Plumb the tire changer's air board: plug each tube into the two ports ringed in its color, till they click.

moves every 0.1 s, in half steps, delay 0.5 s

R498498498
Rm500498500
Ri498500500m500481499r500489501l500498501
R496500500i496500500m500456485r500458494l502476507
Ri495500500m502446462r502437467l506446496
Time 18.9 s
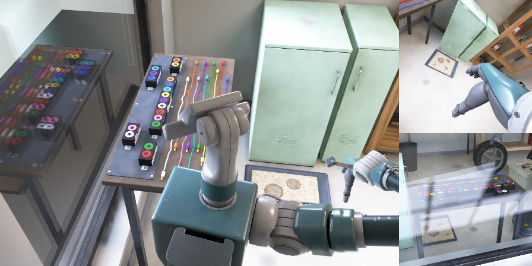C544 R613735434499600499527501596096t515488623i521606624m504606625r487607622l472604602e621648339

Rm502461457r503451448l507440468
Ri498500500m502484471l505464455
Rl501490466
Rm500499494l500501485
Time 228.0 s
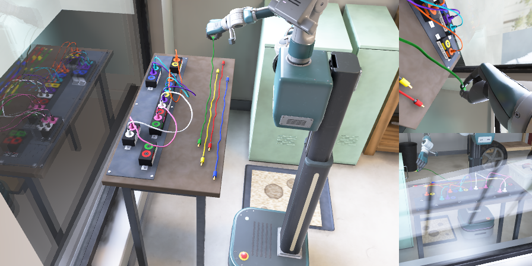C544 R514738673500582557400496505001t514536624i516559626m507545563r490543556l478542551e613672623

R438500377461488496500
R436498378461488496500
R436498378461488496500
R438498375461486494500
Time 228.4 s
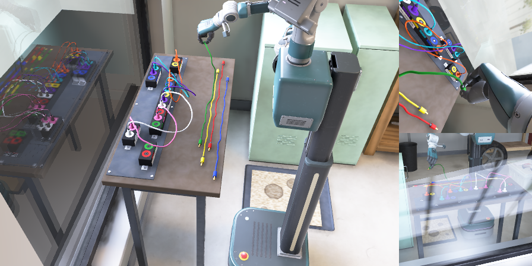C544 R502734649497594535400498497001t514536624i516559626m507545563r490543556l478542551e608673625

R438500377461486494500
R438500377463488494500
R436500378463488494500
R436500376465488491500e404536487
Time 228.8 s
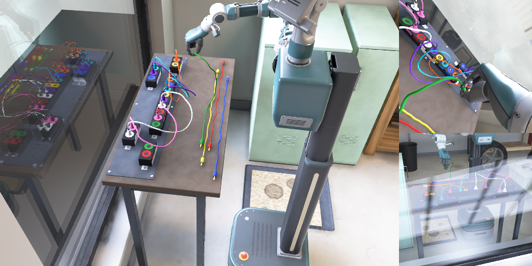C544 R489734623498600509401499489001t513535624i516559626m507545563r490543556l478542551e595680629

R436502376467488491500
R436500376467490491500
R438502375469490491500
R438504377469490491500
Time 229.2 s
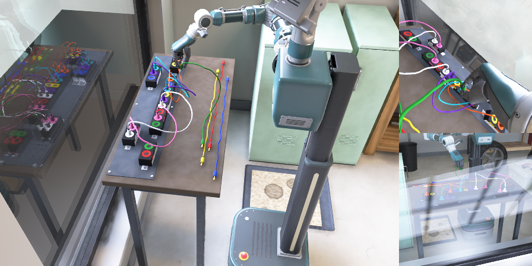C544 R476735598503598482402500480001t513535624i516559626m507545563r490543556l478542551e578689630

R445528391473490493500
R458564416475492492500t503515495e439554454
R477592448481494494500t504516495i503484495e466554463
R492596479488498497500t504519494i503482493e490550475
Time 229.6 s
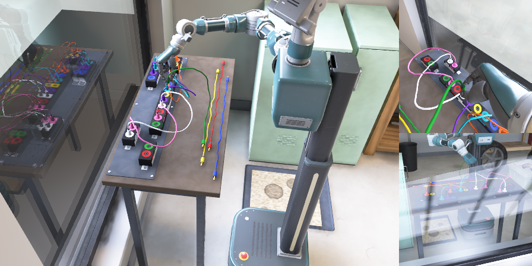C544 R463734572512591459404500472001t513535624i516559626m507545563r490543556l478542551e557697626

R499584494t504521493i504479492e500538484
R502566500t504523491i504477490
R502544498t504526489i504474488
R502526498t503517494i500481493
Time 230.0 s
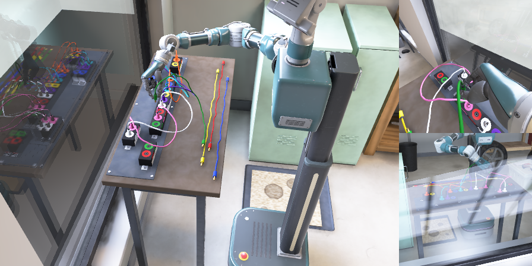C544 R452740550521580444406501465001t513536624i516559626m507545563r490543556l478542551e540706616

R502512498t503513496i501485495
R502508498
Rt503514496
R502502498
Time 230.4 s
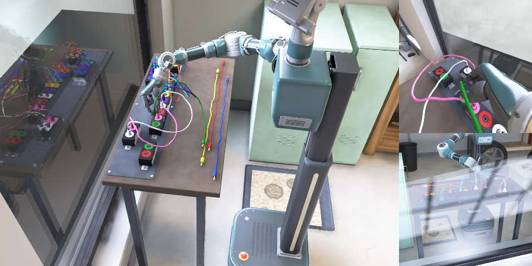C544 R450757547523576439407500464000t514536624i519559626m507545563r490543556l478542551e539714612

hold
R502500498
hold
hold
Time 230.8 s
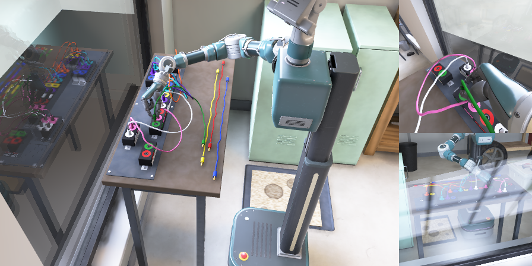C544 R450761547523576440407500464001t513536625i516559626m507545563r490543556l478542551e539716612

hold
hold
hold
hold
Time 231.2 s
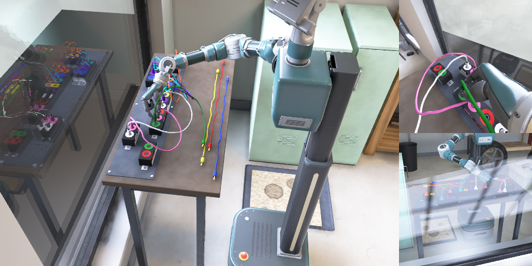C544 R450762547523576440407500464002t514535625i516559626m507545563r490543556l478542551e539716611

hold
R502500498502500500500
R504504500504500498500
R506508499506500495500
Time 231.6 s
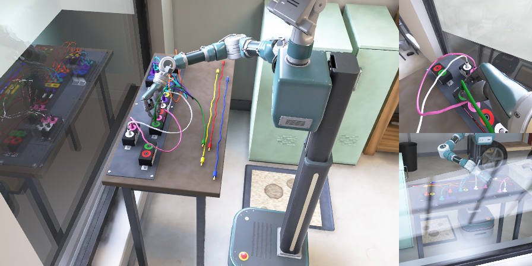C544 R450762547523576440407500464002t514535625i516559626m507545563r490543556l478542551e539716611

R504508498
R502506496t503517494i503483493
R502506496t503520493i504480492
R502506496t503523492i504478491
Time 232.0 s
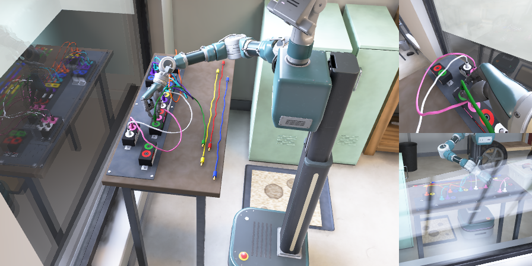C544 R450762547523577440407500464002t514535625i516559626m507545563r490543556l478542551e539716611

R500506498t503525490i503475489
R500506498t504527488i502473487
Rt504529487i502471486
R502504498i503471486
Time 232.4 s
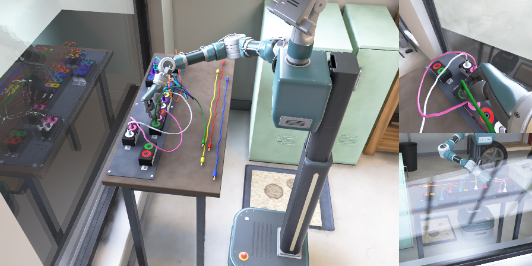C544 R451763547525578442407503465002t514535625i516558626m507545563r490543556l478542551e538716611

R502504498
R502506498
R502508498
hold
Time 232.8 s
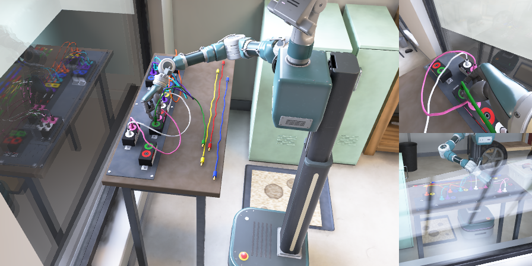C544 R450764547525578442407503465001t514536625i518558626m507545563r490543556l478542551e538716611

R502500498
hold
hold
hold
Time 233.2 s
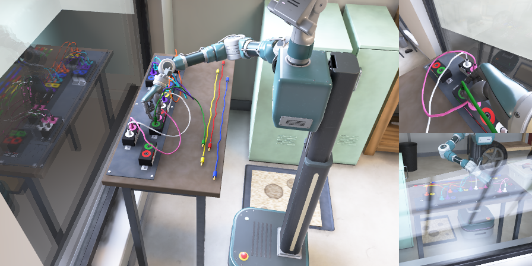C544 R450764547524578442407503465000t513536625i517558626m507545563r490543556l478542551e538717611

hold
hold
R504500498
R504496498
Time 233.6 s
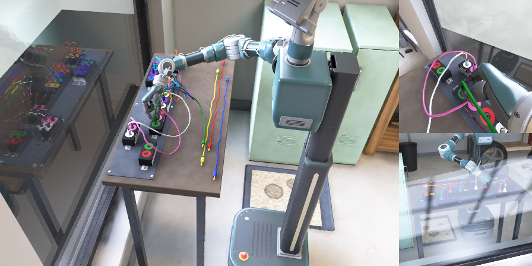C544 R450764547525578442407503465000t513536625i517558626m507545563r490543556l478542551e538717611

R504492498
R502490500506500497500
R502490500508500497500t505521492i503478491
R502492498508500497500t504514496i501485495
R504496498
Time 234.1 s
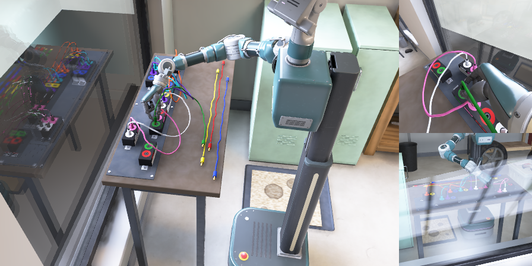C544 R450764547525578442407503465000t513536625i517558626m507545563r490543556l478542551e538717611

hold
hold
hold
hold
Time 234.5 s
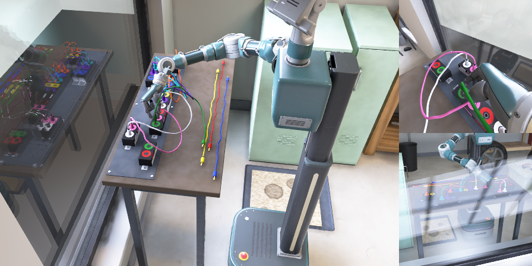C544 R450763547526579444407505465000t511536624i516558626m507545563r490543556l478542551e537715611

hold
R504500496
hold
hold
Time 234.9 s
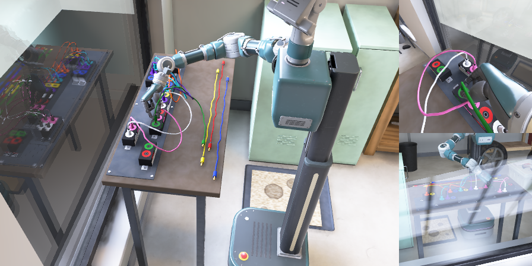C544 R451763547526580446407507465001t512535625i516558626m507545563r490543556l478542551e537714611

hold
hold
hold
hold
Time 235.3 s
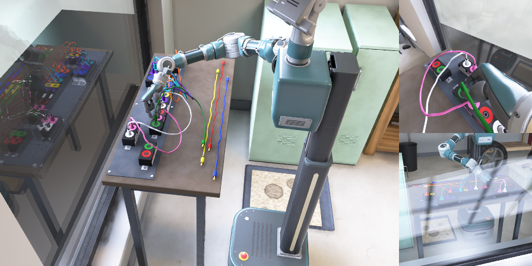C544 R451763547526580445407507465001t512535625i516558626m507545563r490543556l478542551e537714611

hold
hold
R500500498495500494500
R498502498491500491500
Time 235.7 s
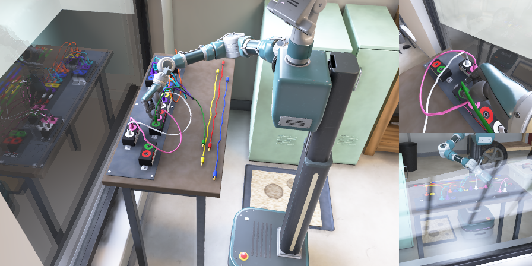C544 R451763547526580446407507465001t512535625i516558626m507545563r490543556l478542551e537714611

R498502496493500491500
R500504498
R502504498
hold
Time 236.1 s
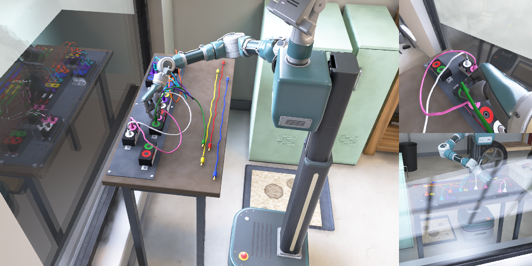C544 R451763547526580445407507465001t512535625i516558626m507545563r490543556l478542551e537714611

R502502496
R502504496
hold
R502504498t504517494i503483494
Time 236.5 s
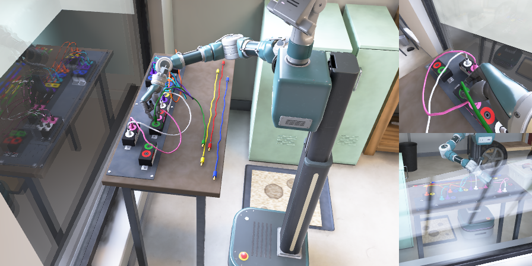C544 R450764547530576442407510464002t512535625i516558626m507545563r490543556l478542551e536715610

R502506498t504520493i504481492
R502508498t504523492i504478491
R504508498t504525490i503476489
R504510498t504527489i502474488
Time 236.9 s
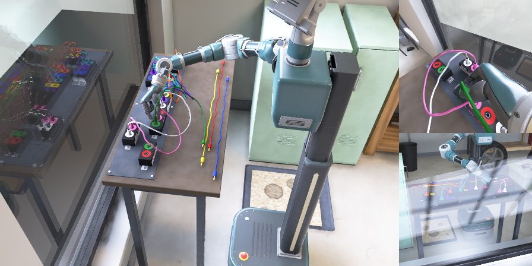C544 R451764547530576442407510464002t513535625i516558626m507545563r490543556l478542551e535716610

R504512498t504530487i503471486
R502500498
hold
R502500498
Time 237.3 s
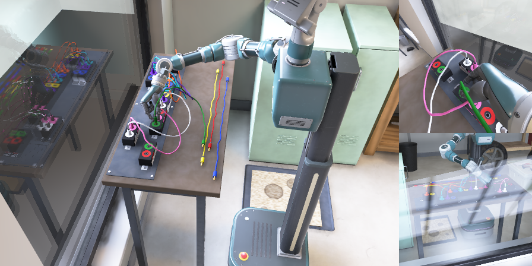C544 R450765547530576442407510464001t514535625i518557626m507545563r490543556l478542551e535716609

hold
hold
hold
hold
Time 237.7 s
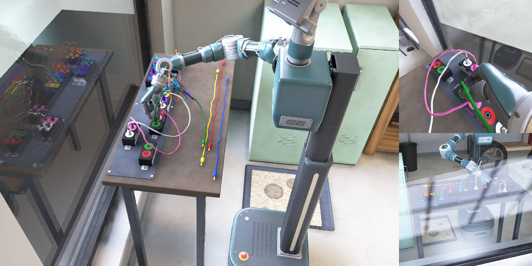C544 R450764547530576442407510464001t513536625i517558626m507545563r490543556l478542551e535716609

hold
hold
hold
hold
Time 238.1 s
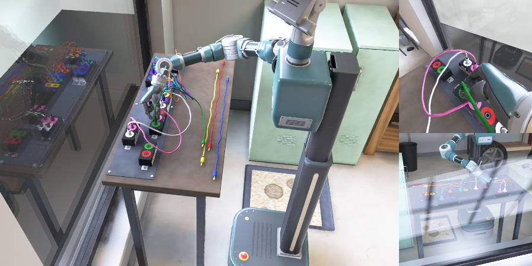C544 R450764547530576442407510464001t513536625i517557626m507545563r490543556l478542551e535716609

R504496498
R504492498
R504490498506500503500t505526490i503474489
R504490498511500507500t505518494i502482493
R504492498511500505500t506515496i501485495
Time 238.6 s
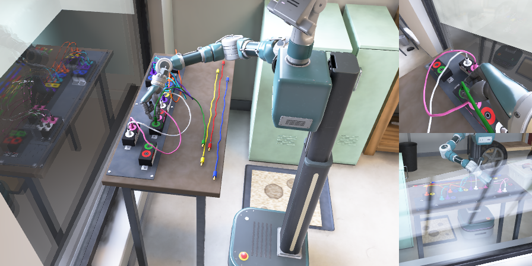C544 R450764547530576442407510464001t513536625i517557626m507545563r490543556l478542551e535716609

hold
hold
Ri502484494
hold
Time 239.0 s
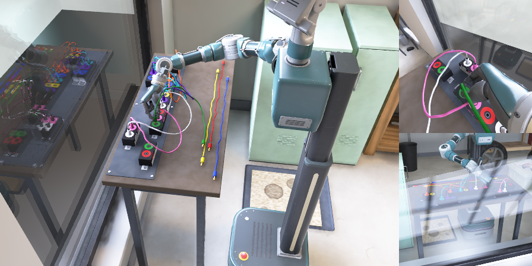C544 R451764547530577443407510465000t510536624i517557626m507545563r490543556l478542551e536715610

hold
hold
hold
hold
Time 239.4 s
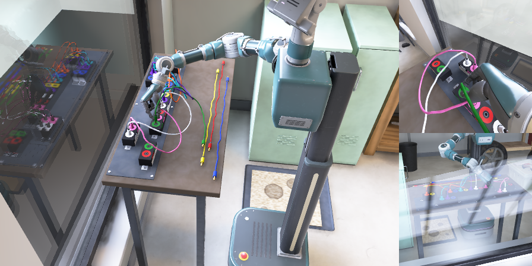C544 R451763547528580447407510465001t511535625i516558627m507545563r490543556l478542551e536714611

hold
hold
hold
R502500500498500500500
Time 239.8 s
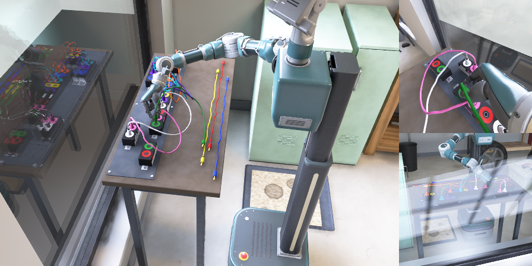C544 R451763547528580447407510465002t512535625i516557626m507545563r490543556l478542551e536714611

R500502500494500501500
R500504498
R500506498
R502504496
R502504496
R502504496
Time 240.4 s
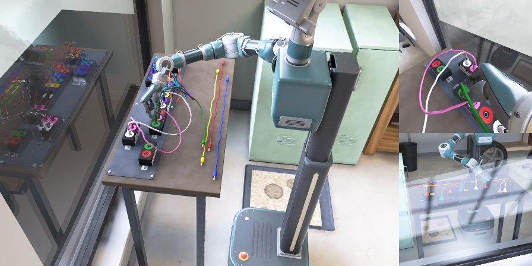C544 R451763547528579446407509465002t512535625i516557626m507545563r490543556l478542551e536714611

R502504498
R502504498
R502504498
R502504498
